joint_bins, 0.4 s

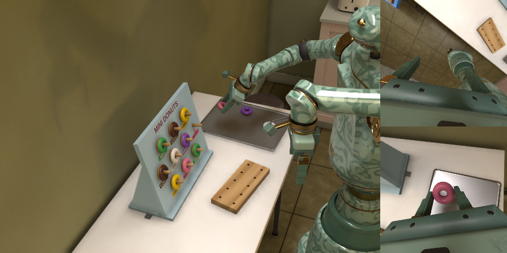R joints 40 59 -47 110 58 -82 69, 532 -355 119, 55 -11 -82, -4 -99 11, 50. L joints 11 133 6 113 164 -99 51, 359 386 434, 0 0 -100, 0 -100 0, 110. Torso joints 326. Base. Camera 580 1348 1279, 5 -80 -60, -100 -3 -4

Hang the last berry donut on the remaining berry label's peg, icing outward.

122 78 121 147 54 81 195 116 128 128 128 128 128 128 128 255 128 128 128 128
